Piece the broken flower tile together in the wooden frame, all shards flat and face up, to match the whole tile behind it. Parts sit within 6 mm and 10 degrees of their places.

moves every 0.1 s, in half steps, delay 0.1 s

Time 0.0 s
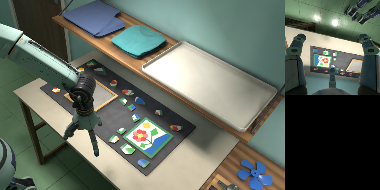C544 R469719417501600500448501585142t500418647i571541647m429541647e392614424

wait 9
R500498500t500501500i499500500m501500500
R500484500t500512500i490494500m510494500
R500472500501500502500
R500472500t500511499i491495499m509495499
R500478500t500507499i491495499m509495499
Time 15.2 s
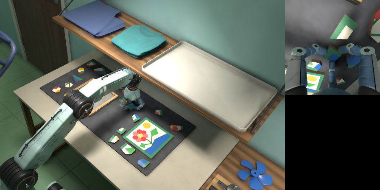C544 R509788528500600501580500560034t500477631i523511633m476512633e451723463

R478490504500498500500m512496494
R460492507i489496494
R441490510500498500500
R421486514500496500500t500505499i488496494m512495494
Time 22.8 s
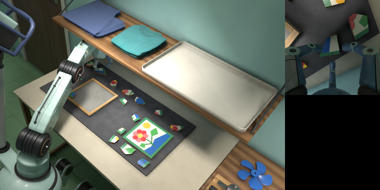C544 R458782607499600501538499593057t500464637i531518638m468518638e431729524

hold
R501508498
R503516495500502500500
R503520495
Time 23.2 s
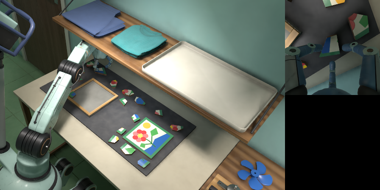C544 R458783606499600501538500593057t500464637i531518638m468518638e431728524

R501524498
R500526500
R500522500
R500514500
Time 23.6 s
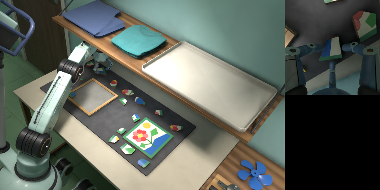C544 R458788606499600501539500592057t500464637i531518638m468518638e431727523

R500510500
hold
hold
R500504500500500500500t500502498i496498495m505497495
Rt500505495
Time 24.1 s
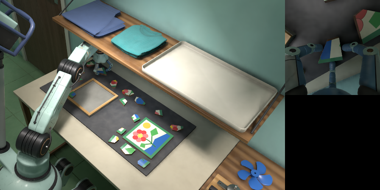C544 R459790606500600501539499592057t500464637i531518638m468518637e431727523

Ri496498496
Ri496498498m499500500
Rt500500502i497499499m502499499
Rt500503502i493496497m507496497
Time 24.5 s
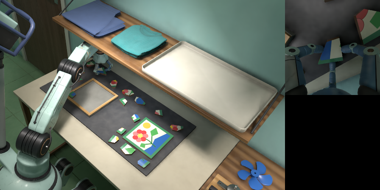C544 R459791606500600501539499592049t500467633i528516633m472516633e431727523

Rt500507500i490494495m512493494
Rt500508498
Rt500508497m510495496
R500496500
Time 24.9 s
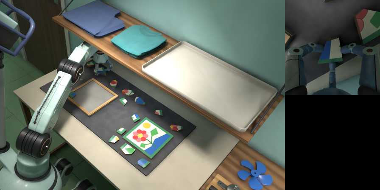C544 R459791606500600501539499592046t500467636i526515632m474515632e431727523

R500490500
R500484500
R500482500
R500482500
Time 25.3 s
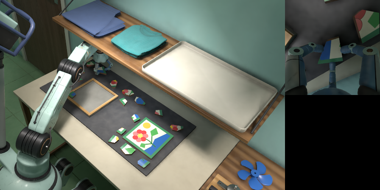C544 R459789606500600501539499592046t500468636i526515632m474515632e431727523

R500480500
R500480500
R500482500
R500488500
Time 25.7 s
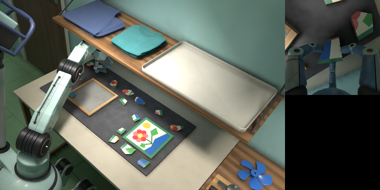C544 R459785606500600501539499592046t500468636i526515632m474515632e431727523

hold
hold
hold
B496501500
Rt500508497i491494497m509494497 B486506500
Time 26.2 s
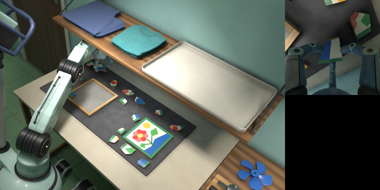C544 R459783606500600501539499592046t500468636i526515632m474515632e431727523

B472513500
B459519500
B451522500
B449523500
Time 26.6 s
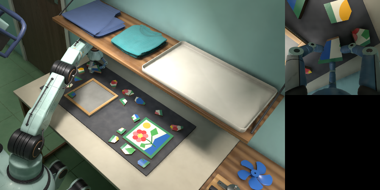C544 R448783601499600501539500592046t500468636i526515633m474515633e420727519

B452522500
B461518500
B473512500
B488505500
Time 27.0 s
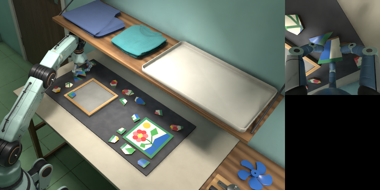C544 R427783592500600501539499592046t500467636i526515633m474515633e399727509

hold
hold
hold
Rt500509496m508494496
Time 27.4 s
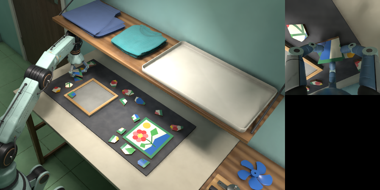C544 R424783591500600501539499592046t500467636i526515633m474515633e396727508

hold
hold
R505498488500506500500
R511496474500512500500
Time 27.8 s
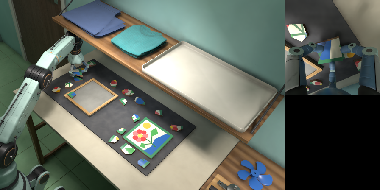C544 R424783590500600501539499592046t500468636i526515633m474515633e396727508

R521492457500518500500
R528492444500526500500
R535496430500532500500
R538502421500536500500
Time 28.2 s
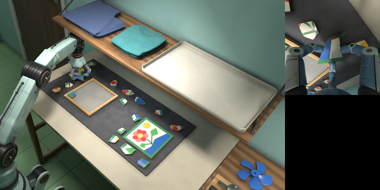C544 R429782580500600501554499584046t500468636i526515633m474515633e398716500

R544502411500542500500
R545502409498544501500
R545500407498542501500
R543500409498542501500
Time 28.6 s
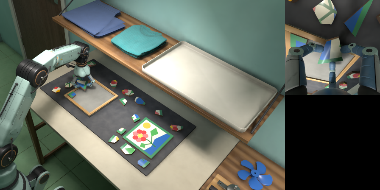C544 R439783561500600501577499564046t500468636i526515633m474515633e400703486

R545500407500544500500
R546500411500542500500
R543500415498540501500
R540500418498538501500
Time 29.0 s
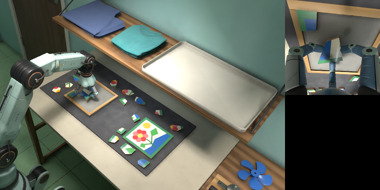C544 R449783541500600502593500536046t500468636i526515633m474515633e400694474

R535500430498532501500
R528498444498526499500
R518500466498516499500
R509500479498508501500
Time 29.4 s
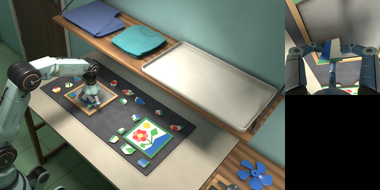C544 R455783527500600501599500514046t500468635i526515633m474515633e400691467

R506500490500504500500
hold
hold
hold
hold
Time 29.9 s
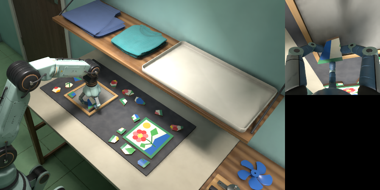C544 R456783525500600501599500511046t500468635i526515633m474515633e400690466

R502504499t500509495i492494496m508494497
R504510501
R504512501
R502512499
R500510500
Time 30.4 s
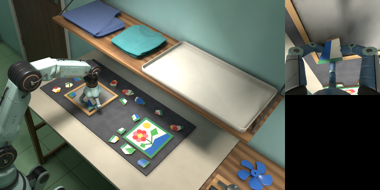C544 R457785525500600501599500511046t500468635i526515633m474515634e400691467

R500508500
R499504498
R501502496
hold
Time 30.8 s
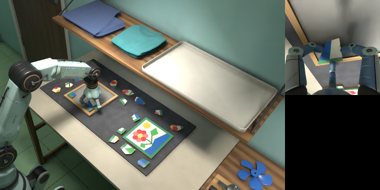C544 R457787525500600501599500511046t500468635i526515633m474515633e401691467

hold
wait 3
R500500500t500505498i496497499m504497499
R500498500t500500501i499500500m501500500
R500496500t500498503i502501500m498501500
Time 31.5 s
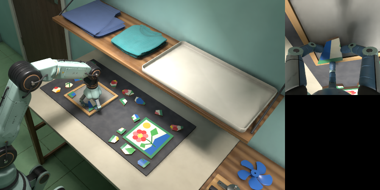C544 R457787525500600501599500511046t500467635i527515634m474515633e401691467

R500494500t500497504i503502501m497502501
R500488500
R499482498t500499500i503502503m497502503
R501484498t500501498i502501502m498501502
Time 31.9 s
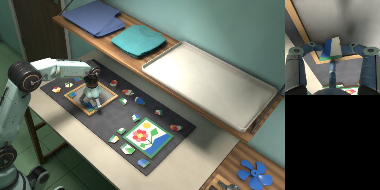C544 R457785525500600501599500511053t500464639i529517635m471517634e400690466

R505490495i501500501
R511494487
R517498479i499500500
R529500463500502500500
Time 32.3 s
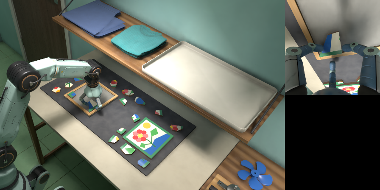C544 R459783522500600501599500511054t500466637i531517636m469518636e400690465

R543500445
R555502429500502500500
R564504418499504498500
R568512415498504499500
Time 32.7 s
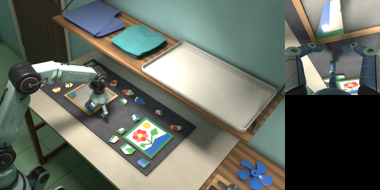C544 R469783509500600502600500510054t500466636i530518636m469518636e402689462

R572518409498504501500
R574514407
R573506405499504498500
R574502407499504498500
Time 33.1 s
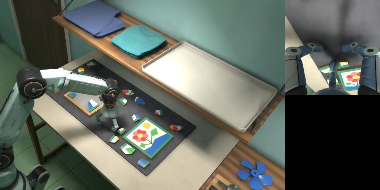C544 R485786489499600501600500507054t500466636i530518636m469518636e409691459

R576500406
R574500409499502498500
R574502407499504498500
R575502404498504499500
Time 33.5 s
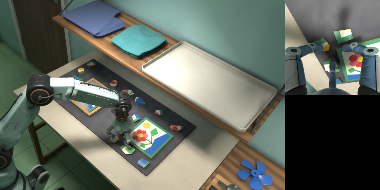C544 R501786468500600502600500505054t500466636i530518636m469518636e418695454

R572502409498504501500
R571502410500504500500
R566502415499504498500
R556500426
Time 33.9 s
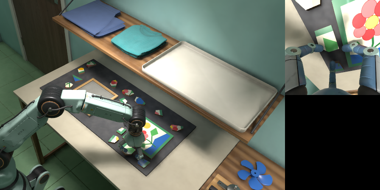C544 R516786448500600502600500502054t500466636i530518636m469518636e430704447

R546500442
R531500462
R517502479500502500500
R508500492
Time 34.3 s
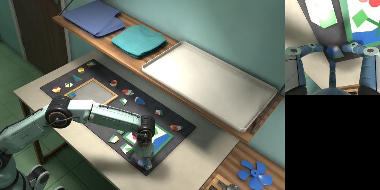C544 R525786437500600501600500501054t500466636i530518636m469518636e439711440

hold
hold
hold
hold
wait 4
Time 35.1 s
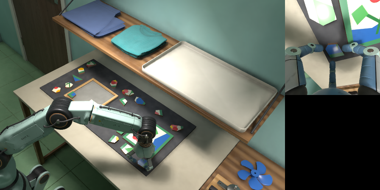C544 R526786437500600501600500500054t500466636i530518636m469518636e439712440

R502508499t500501499i499499500m502499500
R502514499t500504498i495497498m506496498
R502518499t500502498i499499500m501499500
R502516499t500503499i495497498m505497498
R500512500t500505498i492495496m508496496
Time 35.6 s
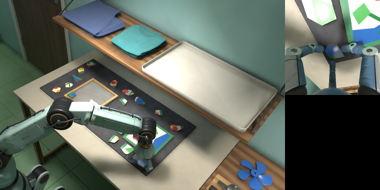C544 R526788437500600501600500500047t500468635i527516635m473516635e440713440

R500508500t500507498i490494495m510494495
R500504500t500505498i493496496m507496496
Rt500496500i505503500m495503500
Rt500495500i506504500m494504500
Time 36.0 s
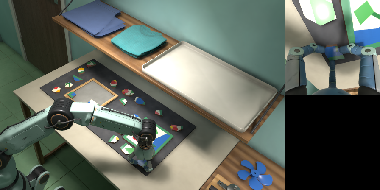C544 R526790437500600501600500500041t500471634i524513633m476514633e440713440

Rt500495500i506504501
Rt500498500i503502500
Ri501501500m500500501
Rt500506499i495497499m506497499
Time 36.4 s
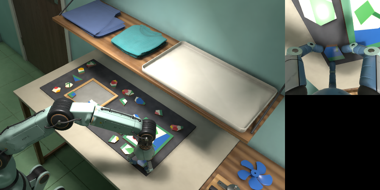C544 R526790436500600501600500500052t500466634i529517633m470517634e440713440

Rt500506499
hold
Ri495497500m505497500
Rt500499500i496498498m504497498
Rt500503498i492496495m508495495
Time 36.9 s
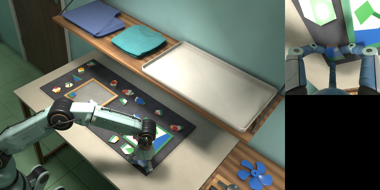C544 R526790437500600501600500500043t500471633i525515633m475515633e440713440

Rt500506497i489494493m511493493
Rt500507497i490495495m510494494
Rt500509495i489494496m512493494
R500496500i490494496
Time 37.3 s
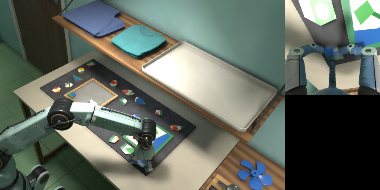C544 R526790437500600501600500500040t500470633i523513631m476513632e440713440

R500492500
R500486500t500509496i490493495
R498482501
R497478503
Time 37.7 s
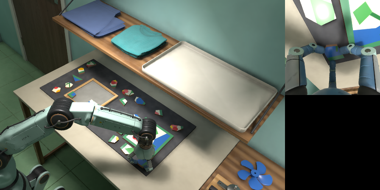C544 R526789437500600501600500500040t500471632i523513632m476514632e440713440

R494482508498502501500
R487490514498506501500
R476498525500512500500
R461500540500518500500
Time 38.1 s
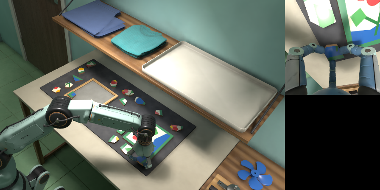C544 R524785438500600500600500498040t500471632i523513632m477514632e438711441

R449498556500524500500
R440498567500528500500
R431498573500532500500
R428498576500532500500
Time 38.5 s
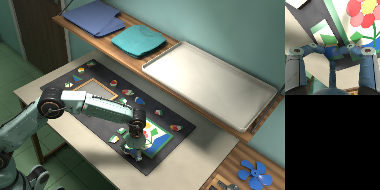C544 R514785450500600501598500481040t500471632i523513632m477514632e429702447

R425498581501534502500i490492494m511491494
R424498579501534502500
R424500579501534502500
R426500579500534500500
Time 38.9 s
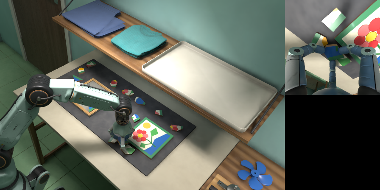C544 R498785467501600500590500457040t500470633i523513632m477514633e416694453

R428498578500534500500
R426498579501534502500
R426496579501534502500
R428490578501534502500
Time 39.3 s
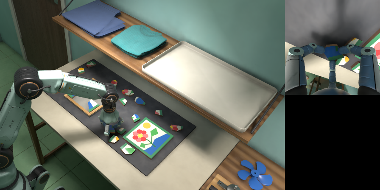C544 R482785485501600500576499435040t500470633i523513632m477513633e406689456

R426486579501534502500
R424488579501534502500
R426492579500534500500
R428494578500536500500
